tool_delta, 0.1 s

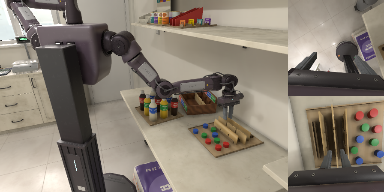R 453 552 868, 5 99 -16, -95 0 -31, 24. L -518 208 1358, 0 100 0, 97 0 -26, 110. Base. Camera 647, -2 42 91, 100 4 0

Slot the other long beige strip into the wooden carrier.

R510500503500500499500 L500500500500500500500 B500500500
